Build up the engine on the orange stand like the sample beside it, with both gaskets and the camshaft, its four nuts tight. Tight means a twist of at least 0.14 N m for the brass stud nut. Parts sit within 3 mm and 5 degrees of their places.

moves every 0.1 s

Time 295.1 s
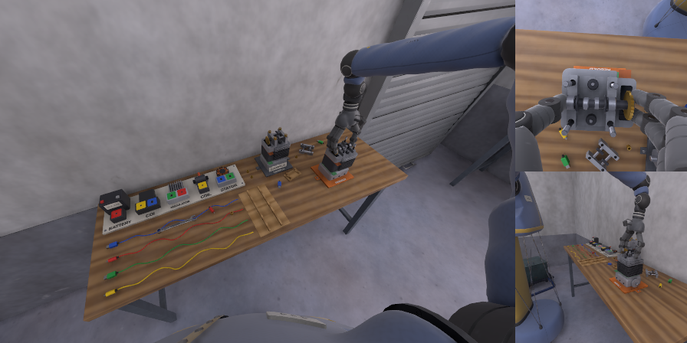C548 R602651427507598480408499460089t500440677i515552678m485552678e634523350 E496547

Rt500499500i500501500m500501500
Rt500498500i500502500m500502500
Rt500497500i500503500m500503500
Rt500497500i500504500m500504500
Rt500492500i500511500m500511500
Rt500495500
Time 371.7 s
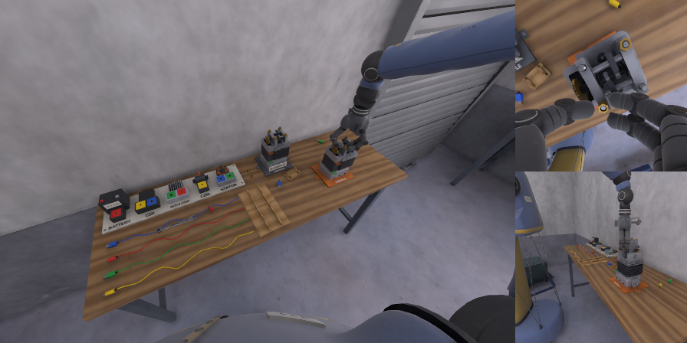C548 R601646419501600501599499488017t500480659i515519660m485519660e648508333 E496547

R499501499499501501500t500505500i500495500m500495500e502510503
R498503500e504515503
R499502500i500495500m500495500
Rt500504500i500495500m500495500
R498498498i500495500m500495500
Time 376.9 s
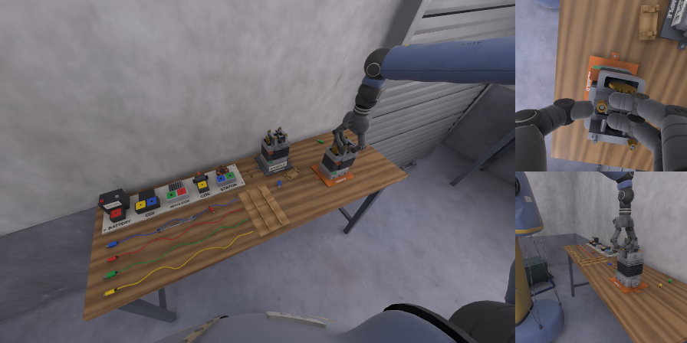C548 R602645419500600500441500581018t500479659i515519660m485519660e658526331 E496547

R500499499500453500500e496493502
R499498499500452500500
R499497500500452500500e495492503
R499498500500452501500
R499498500500453501500e494491503
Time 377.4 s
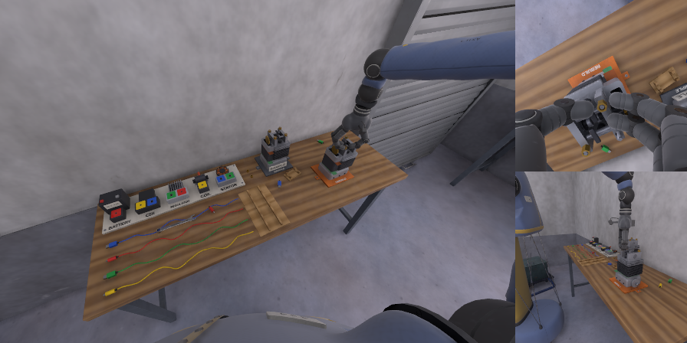C548 R602646419499600500400499502018t500479659i515519660m485519660e656522332 E496547

R499498500500452500500
R499498500501452500500
R499498500500452500500e494491503
R499498499500453500500
R498498500500452500500e492490504
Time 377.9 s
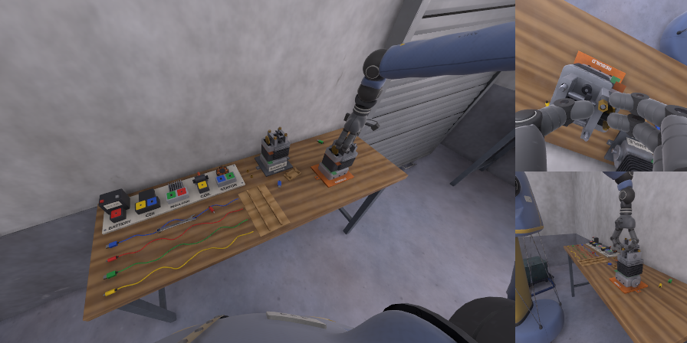C548 R602646419500600500430500428018t500479659i515519660m485519660e653515333 E496547

R498499499500452500500
R498498499500452500500e491489504
R498498499500452501500
R498497499500450501500e490487503
R498498498501451500500
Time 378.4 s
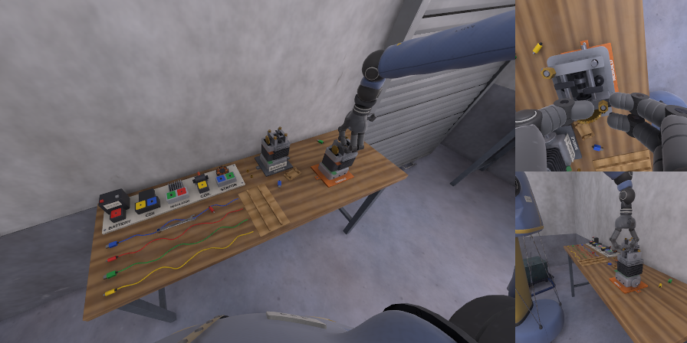C548 R602646419500600499517499401018t500479659i515519660m485519660e648508334 E496547

R498498498501452500500
R498499498500452500500
R498499499500453500500
R498499498500454500500e497500503
R499500498500457500500e505511501
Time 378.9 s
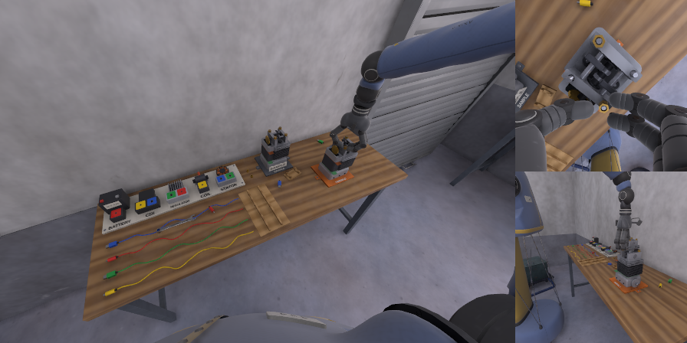C548 R601646419500600500588500453018t500479659i515519660m485519660e644502334 E496547

R499500498500462501500e512520499
R499500498500473501500e512521499
R500498499500488500500
R499498498
hold
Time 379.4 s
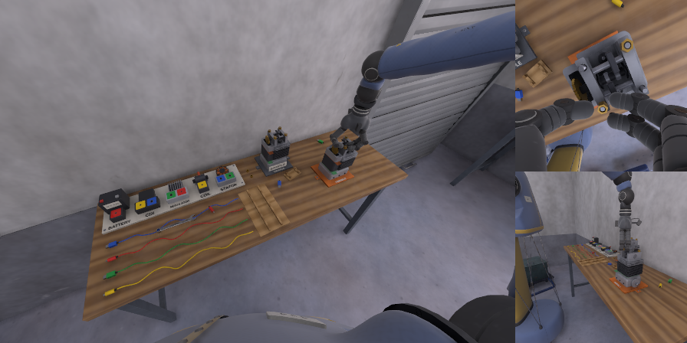C548 R601646419500600500600500491018t500479659i515519660m485519660e648508334 E496547

hold
R498500499t500506500i500495500m500495500e502509502
R497502499501500500500e504513502
Ri500495500m500495500e503510502
Rt500504500i500495500m500495500
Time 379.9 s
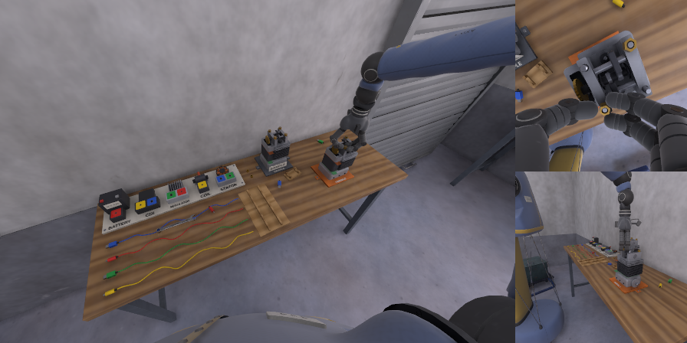C548 R600647419500600500600500491008t500485659i515515660m485515660e649511333 E496547

Rt500503500i500495500m500495500
R498499498500503499500t500503500i500495500m500495500
R499499499500514499500t500504500i500498500m500495500
R499498500500528500500t500504500i500501500m500496500
R500498500500539500500t500500499i500499499m500499499
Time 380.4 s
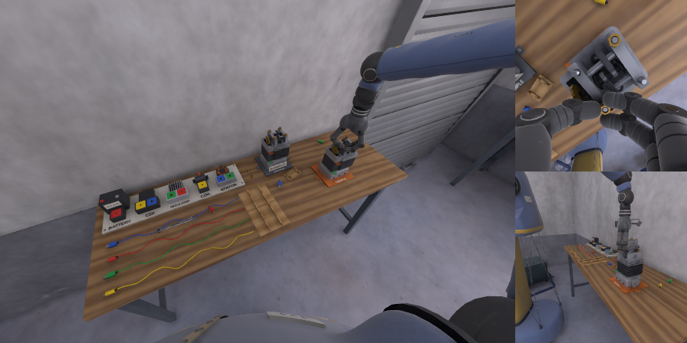C548 R600647419500600500593500462000t500489660i515512660m485509661e650513334 E496547

R500499500501546500500t500501498i500498499m500498498e505514501
R500499500501549500500t500503497i500496498m500497498
R500498500500548500500t500504497i500496498m500496498
R500498500500548500500e503515502
R500498499500548500500t500504498i500496499
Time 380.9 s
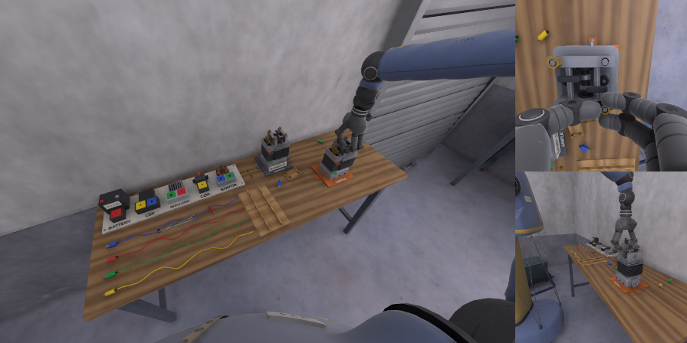C548 R601647420500600500526500403000t500489658i515510659m485507659e654519333 E496547

R500498499500547500500e504512500
R501498498500547499500
R500498498500548499500m500498499
R500498497501547500500e504511499
R500498497501547500500
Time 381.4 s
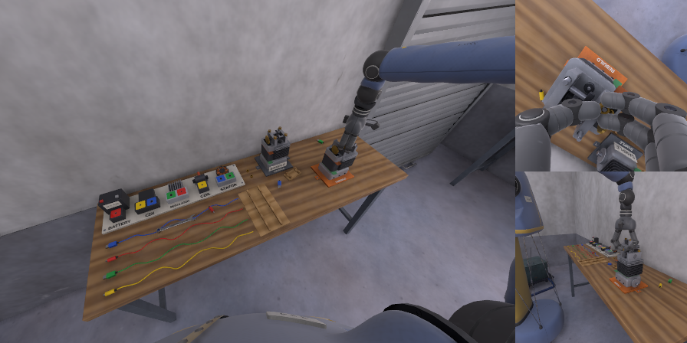C548 R602647420500600501447501415000t500488658i515509660m485506659e656525332 E496547

R500498497500548500500
R499498497500548500500e502511501
R498498497500548500500
R498498496500547499500
R498498496500547499500e502509500
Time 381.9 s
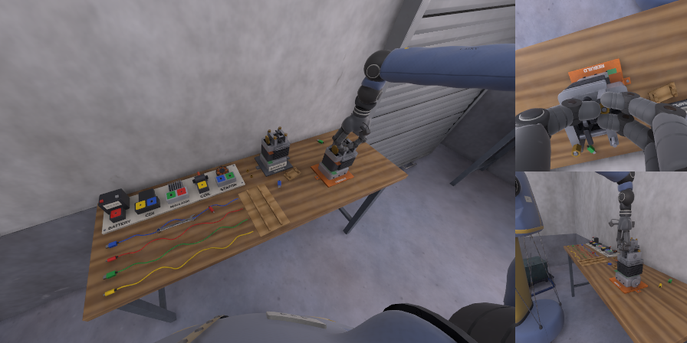C548 R602647419501600500400501499000t500488659i515509660m485506659e658531331 E496547

R497498496501548500500e502509500
R497498497501548500500e502509500
R497498497500548500500
R496498497500547500500
R496498497500547500500e501510501
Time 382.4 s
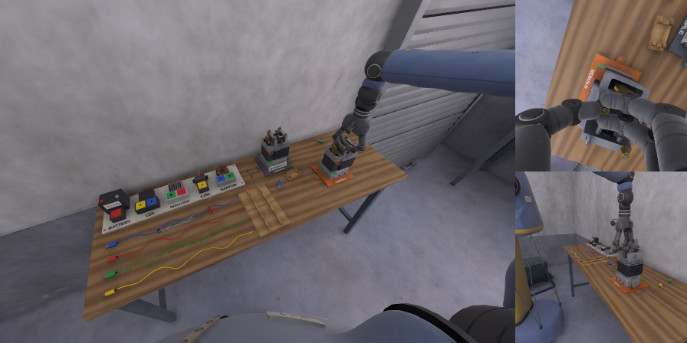C548 R602647418500600500439500579000t500488659i515509660m485506659e660535330 E496547

R496498498500547500500e500506501
R495498498501547499500e499507502
R495498499501548499500e499508502
R495498499500547500500e500509502
R495498500500542500500e497497503
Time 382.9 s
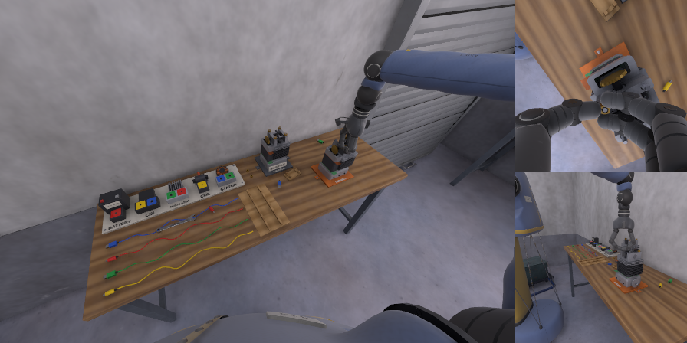C548 R601648418500600500524500597000t500489658i515509660m485506659e661539330 E496547

R496498500500536500500e493482504
R497498500501522500500e494484503
hold
R498498500500501500500
R498498500
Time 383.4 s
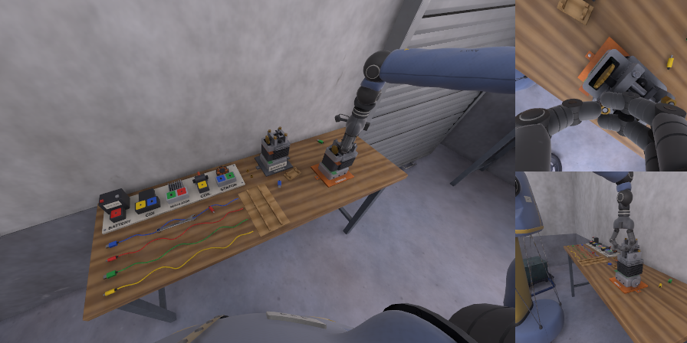C548 R601647418500600500549500587000t500489658i515508660m485506659e659532331 E496547

hold
Rt500505497m500498499
R498497500t500502498i500499499m500501500
Rt500496500i500505500m500507501
R498496501t500492501i500509500m500512501
R498495501500498500500t500491501i500510500m500512501
R499495500500488500500i500508501m500510501
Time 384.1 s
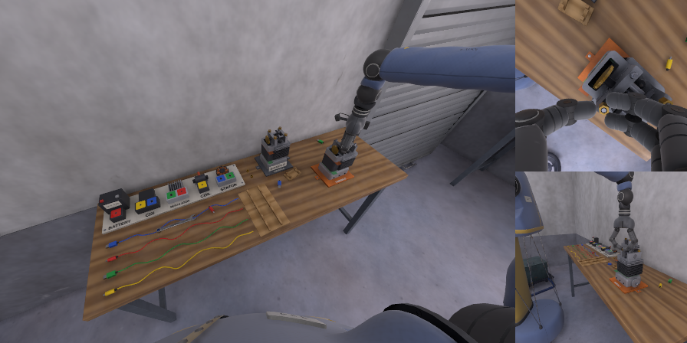C548 R601646418500600500547500589014t500481659i515517660m485517660e659532331 E496547

R500497499500475500500t500497500i500504501m500504501
R500497499500463500500m500501500e498494501
R500496499500456500500
R500496499500453500500
R500498499500452500500m500499500e496493502
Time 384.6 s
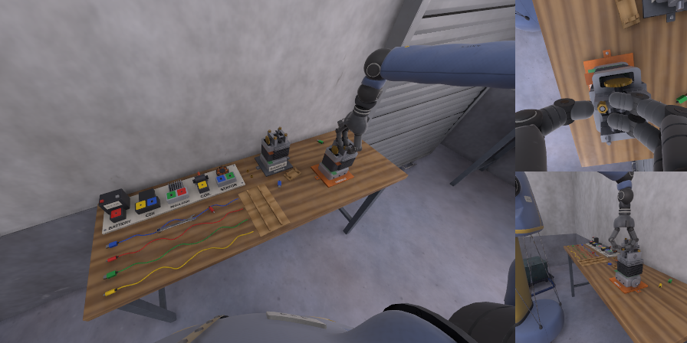C548 R602646418500600500472500596018t500479659i515519660m485520660e659529331 E496547

R500498499500453500500
R500497499500453500500e496492502
R500498499500452500500
R499498500500452500500e495492503
R500498500500453500500
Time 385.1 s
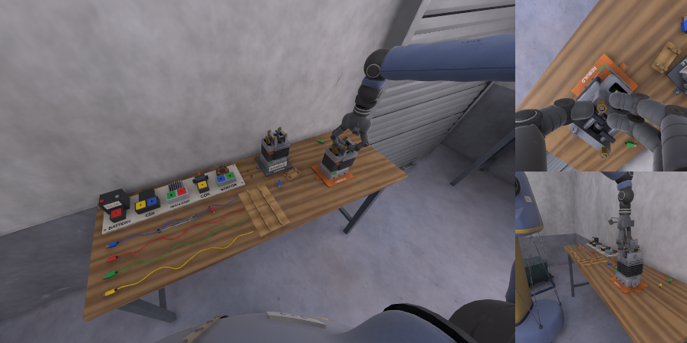C548 R602646418500600500411500545018t500479659i515519660m485519660e657523331 E496547

R499498500500453500500e494491503
R499499500500453500500
R499498500500453500500
R499498500500452500500e494491503
R499498500501452500500
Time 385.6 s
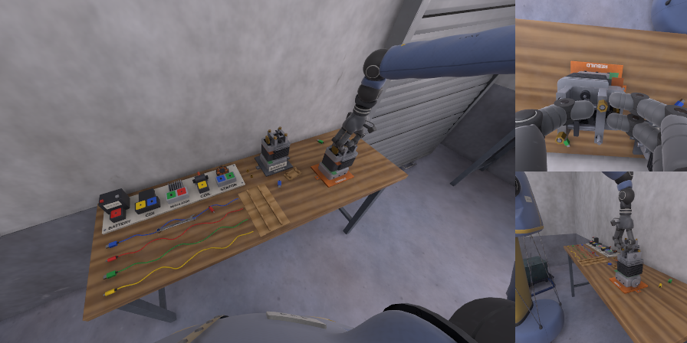C548 R602646419500600500410500457018t500479659i515519660m485519660e654518332 E496547

R498497499501452500500
R498498498500453500500e491491505
R498498499500453500500
R498498500500451500500e490489505
R498498499500450500500
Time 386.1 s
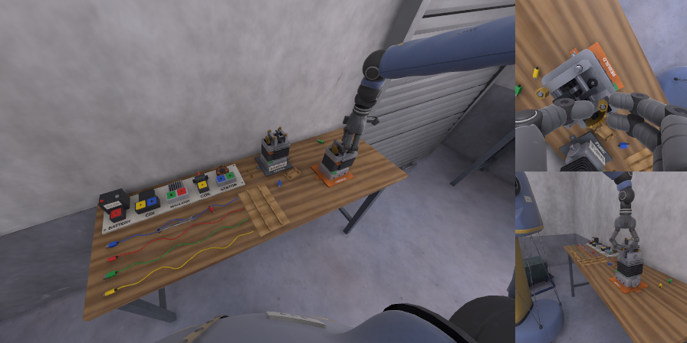C548 R601645419500600500490500401018t500479659i515519660m485519660e650511333 E496547

R498498499500450500500
R498499498500451500500e489488504
R498498498500451500500
R498497498500451500500
R499498499500452500500e495496503
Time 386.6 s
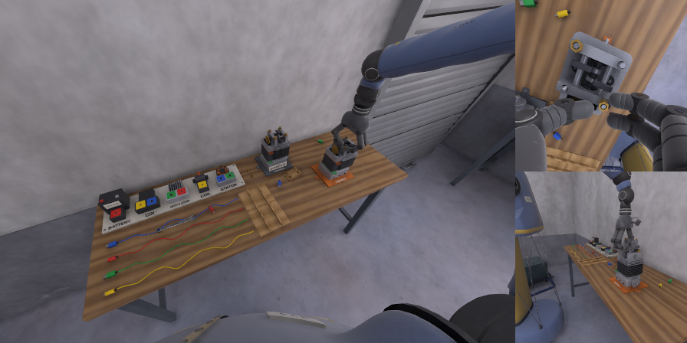C548 R601645419500600500575500434018t500479659i515519660m485519660e645503334 E496547

R499499498500452500500e499501502
R499500498500452500500e500503502
R499500498500453500500e500504502
R498499498500456500500e504510501
R498499498500462500500e511519499
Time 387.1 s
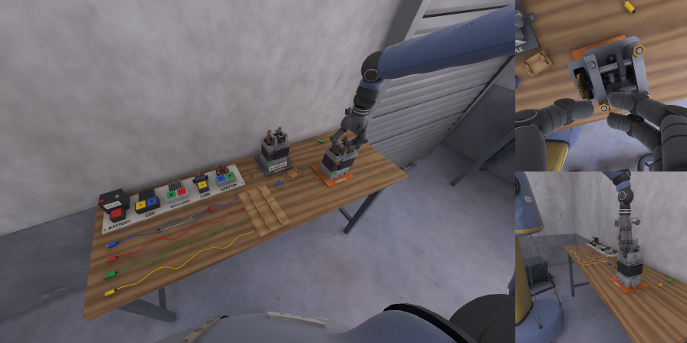C548 R601646419500600500599500515018t500479659i515519660m485519660e645504334 E496547

R500500498500474500500e512521499
R500499498500488500500
hold
hold
hold
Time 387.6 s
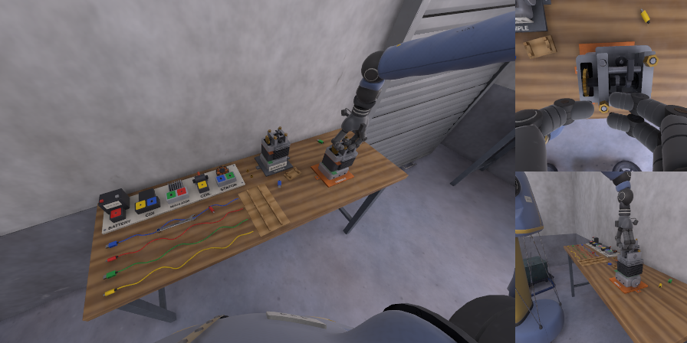C548 R601646418500600500595500532018t500479659i515519660m485519660e648508333 E496547

R499500499t500505500i500495500m500495500e502509502
R499501500e504513502
R499501499t500505500i500495500m500495500
Rt500504500i500494500m500495500
Rt500503500i500495500m500495500
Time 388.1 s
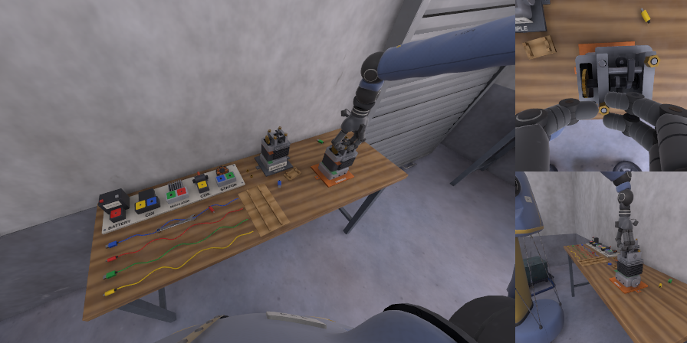C548 R601647418500600500595500531005t500485659i515513661m485513660e649510333 E496547

R498498499500502500500t500504500i500494500m500495500
R499498500500514500500t500504500i500495500m500495500
R499498500500528500500t500504500i500499500
R499499500500539500500t500500499i500499499m500498499
R499499501501546500500t500502498i500498498m500497498e505514501
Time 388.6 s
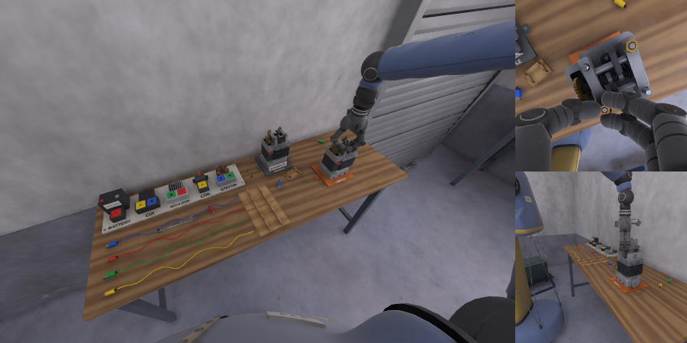C548 R601647419500600500599500485000t500488659i515509661m485510661e651514333 E496547

R500499501501548500500t500503496i500496497m500496496
R500498500500548500500m500496497
R499498500500548500500t500505497i500496498e502514503
R500498500500549499500t500504498i500497499m500496498
R500498500500549500500i500497499
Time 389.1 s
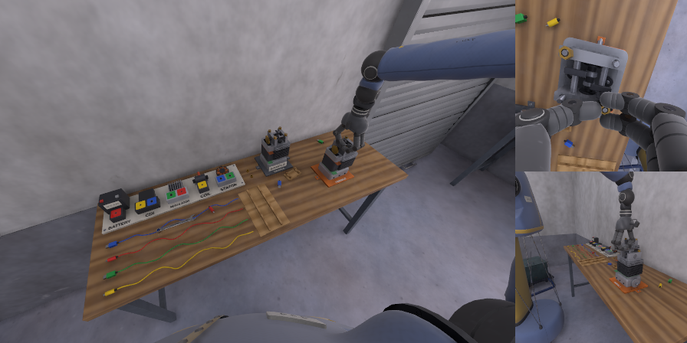C548 R601647420500600500547500411000t500489658i515508659m485509660e654521333 E496547

R500498499500548500500e503512501
R500498499500548500500
R500498499500549499500
R500498498500549499500e503511500
R500498498500548500500
